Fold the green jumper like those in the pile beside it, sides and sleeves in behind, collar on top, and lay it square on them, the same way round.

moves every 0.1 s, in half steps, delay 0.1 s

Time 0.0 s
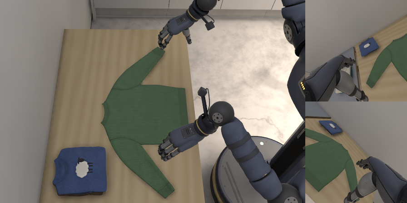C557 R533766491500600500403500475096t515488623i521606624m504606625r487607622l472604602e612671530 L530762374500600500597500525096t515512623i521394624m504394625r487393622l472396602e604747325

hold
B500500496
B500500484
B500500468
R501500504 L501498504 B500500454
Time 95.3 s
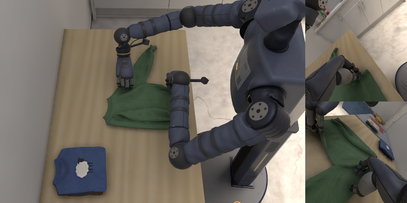C557 R485826485500600500512500401036t515522624i521572626m504572625r487573621l472575609e551770535 L541824475500600496503496400000t516456625i522443627m502453626r487453621l472451609e536782374

R500502500
R500504500
hold
R500502500
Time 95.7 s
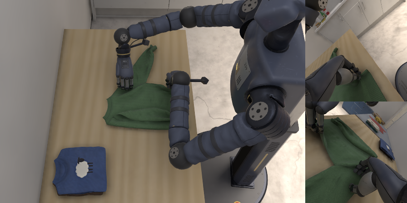C557 R484827485500600500512500401036t515522624i521572626m504572625r487573621l472575609e551771534 L541824475500600496503496400000t516456625i522443627m502453626r487453621l472451609e536782374

R500502500
R500504500
hold
hold
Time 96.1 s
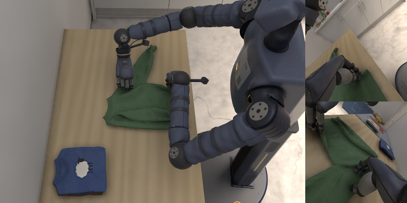C557 R484827485500600500513500401035t515522624i521572625m504572625r487573621l472575609e551771534 L541824475500600496503496400000t516456625i522443627m502453626r487453621l472451609e536782374

R500504500
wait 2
Rt500505500i500495500m500496501r500496500l500494500
hold
R502504499t500505500i500494500m500495500r500496500l500494500
Rt500505500i500494500m500494500r500496500l500495500
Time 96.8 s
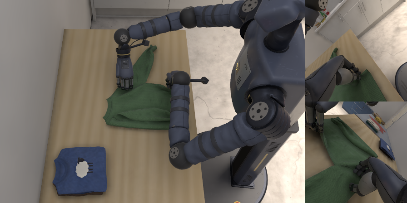C557 R484827485500600500513500401028t515525624i521568626m504569626r487569621l472570609e551771534 L541824475500600496503496400000t516456625i522443627m502453626r487453621l472451609e536782374

R501506502500500500500t500504500i500494500m500495500r500496500l500495500
Rt500505500i500494500m500495500r500496500l501495500
Rt500505500i500494500m500495500r500496500l501495500
Rt500505500i500494500m500495500r500496500l500495500
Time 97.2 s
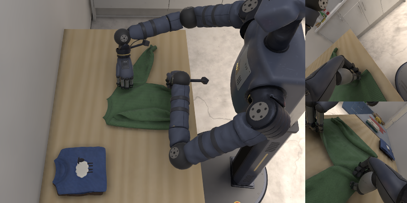C557 R484827484500600500513500401018t515529625i521561626m504562625r487565621l472564609e551771534 L541824475500600496503496400000t516456625i522443627m502453626r487453621l472451609e536782374

Rt500505500i500493500m500495500r500496500l500496500
Rt500506500i500493500m500495500r500496500l500495500
Rt500506500i500492499m500495500r500496500l500495500
Rt500506500i500492498m500495500r500496500l500495500
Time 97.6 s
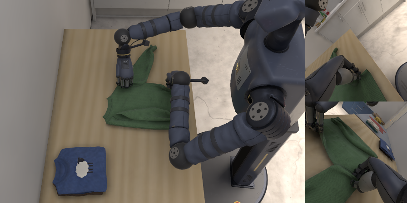C557 R484827484500600500513500401006t515535625i521555627m504556625r487560621l472558609e551771534 L541824475500600496503496400000t516456625i522443627m502453626r487453621l472451609e536782374

Rt500507499i500493498m500495500r500496500l500495500
Rt500503499m500494500r500496500l500495500
Ri500498499m500494499r500496500l500495500
Rt500507498i499496499m500498499r500492500
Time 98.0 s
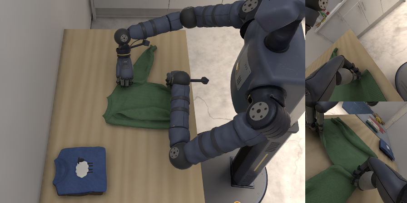C557 R485827484500600500512500401001t515536625i521552626m504551626r487555621l472551609e551771534 L541824475500600496503496400000t516456625i522443627m502453626r487453621l472451609e536782374

Rt500512497i499494498m501499498
Rt501516495i499492497m501498498
hold
R500506500
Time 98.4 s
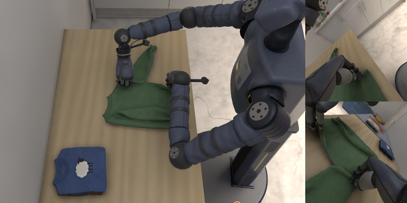C557 R484827485500600500512500401000t515537625i521552626m504552625r487548621l472549609e551771534 L541824475500600496503496400000t516456625i522443627m502453626r487453621l472451609e536782374

hold
R502506499
hold
R501506497
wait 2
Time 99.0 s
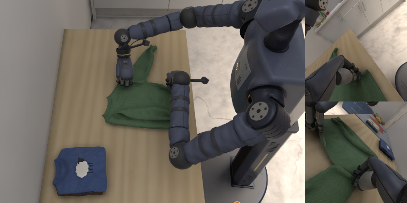C557 R484827484500600500512500401000t515537625i521552626m504552625r487547621l472549609e551771534 L541824475500600496503496400000t516456625i522443627m502453626r487453621l472451609e536782374

hold
R501508497
hold
R501506497
hold
R501506497
hold
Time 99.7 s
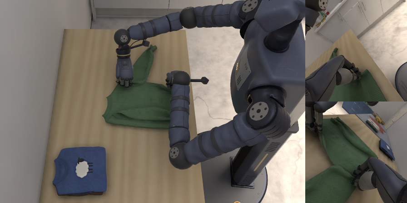C557 R484827484500600500512500401000t515537625i521552626m504552625r487547621l472549609e551771534 L541824475500600496503496400000t516456625i522443627m502453626r487453621l472451609e536782374

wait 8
R499504498t501517494i499490496m500496498
R497502499t502525490i498486494m500494497
R494500499t503529488i498484493m500493496 L500500500502500499500
R492496498
R491492497500502500500i500482493 L503498501503500501500
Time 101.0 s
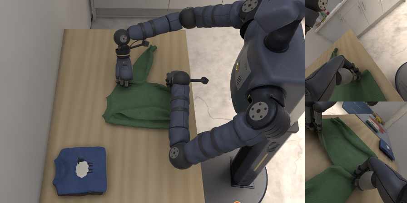C557 R484827483500600500513500401000t514539625i518553626m503551625r487547621l472549609e550771533 L541824475500600497503497400000t516456625i522443627m502453626r487453621l472451609e536782374

R489488498 L503498501503500501500
R489488495502502499500t503527488 L503498498503500501500
R490488492503504501500t503527488m502492496 L502498496504500499500
R492490491506504501500i493486494 L504498495504500499500
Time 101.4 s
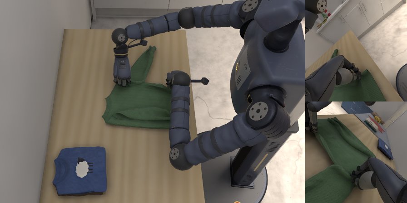C557 R481825483501600501511501401000t515540624i526550626m503552625r487547621l472549609e548770532 L541824476500600499503499400000t516456625i522443627m502453626r487453621l472451609e537783372

R492490491 L504496495504500499500
R493492490503502501500i495484493 L504496495504500499500
R493494490503502501500 L502496496
R494494492503502501500 L502498496503500501500
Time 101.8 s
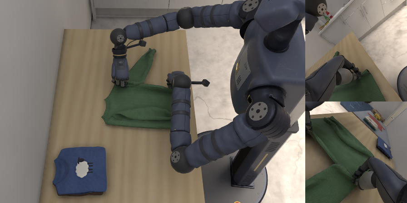C557 R480823481500600504509504400000t514541624i523551626m505554626r487547621l472549609e547769531 L542823475500600502503502400000t516456625i522443627m502453626r487453621l472451609e537783370

R497496495m500489495
Rt503526488i492487494 L501500497
hold
Ri494485493
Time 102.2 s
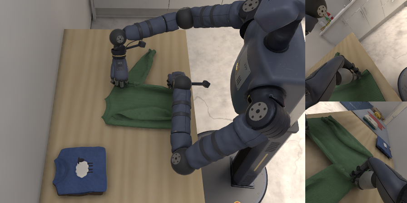C557 R479822480500600505508505400000t513542624i522551626m504554627r487547621l472549609e546768530 L542823474500600504502504400000t516456625i522443627m502453626r487453621l472451609e538783369

Ri500482493
hold
Ri496484493
Rt505526488
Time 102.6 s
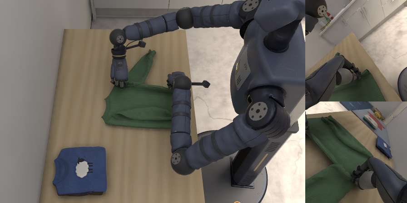C557 R479822480500600505508505400000t513541624i523551626m504554627r487547621l472549609e546768530 L542823474500600503502503400000t516456625i522443627m502453626r487453621l472451609e538783369

R501498497503502501500 L502498499503500501500
R501496494504502499500i500483493 L501496494504500499500
R502492492506502501500 L501494490509502499500
R501490487508504502500 L501494487513502501500
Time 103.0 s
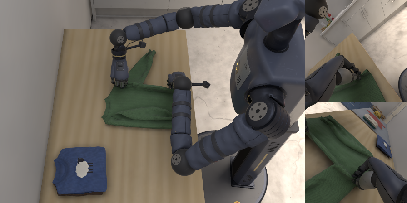C557 R480822479500600507507507400000t511542624i519551626m504554627r487547621l472549609e546768530 L542822474500600506502506400000t516456625i522443627m502453626r487453621l472451609e538783366

R502492484510504501500 L501494483514502500500
R502494482510504501500 L500496478516504499500
R501496480511506502500 L500498478517504501500
R501498480511506502500 L500500478517502501500
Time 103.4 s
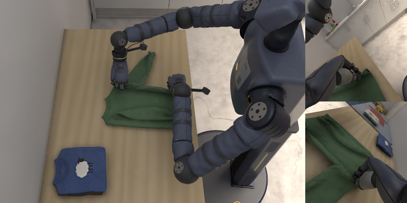C557 R480820476500599514503514401000t511541624i518551626m504554627r487547621l472549609e545767529 L542821470500598517500517402000t516456625i522443627m502453626r487453621l472451609e541783357

R500502481513506501500 L501502480517502501500
R500504481516506502500 L500504481517502501500
R498504479516506502500 L500506481517502501500
R498506479514506503500 L501506480516502502500
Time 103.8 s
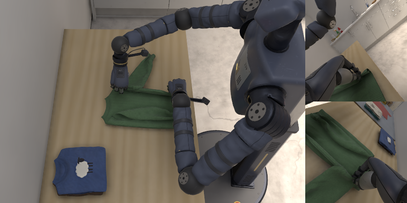C557 R480820472499597524498524403000t511541624i518551626m504554627r487547621l472549609e543767526 L541822466499595530498530405000t516456625i522443627m502453626r487453621l472451609e545782348

R500508481512506504500 L501506480516502502500
R501510480511506502500 L501506483514502500500
R501508483511504502500 L499508484512502500500
R498508487510502501500 L498506487510500501500
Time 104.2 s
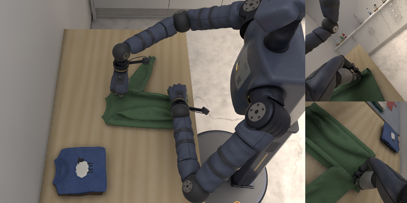C557 R480822468499594533493533406000t511541624i518551626m504554627r487547621l472549609e541767522 L542823463499591541496541409000t516456625i522443627m502453626r487453621l472451609e546780342

R498506489507502500500 L501504490507500500500
R500504493 L503504493504500499500
R501502497501502502500 L499502496
hold
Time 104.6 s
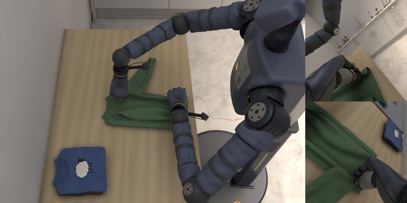C557 R480823466499593537492537408000t511541624i518551626m504554627r487547621l472549609e540767520 L541824461499589545496545411000t516456625i522443627m502453626r487453621l472451609e546778340

hold
hold
R499502496503500501500 L502500499503500501500
R499504491 L502502499
